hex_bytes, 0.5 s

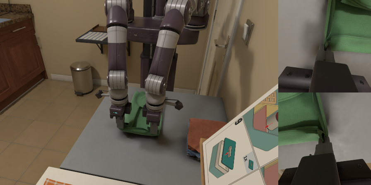R -74 569 636, 0 100 6, -22 6 -97, 3. L 65 570 604, 3 100 6, 22 -6 97, 4. Base. Camera 1424, 0 54 84, 100 -1 0

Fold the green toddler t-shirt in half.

7FD7116687658197FEFFF7F78E366F88E81A802FE1800800800
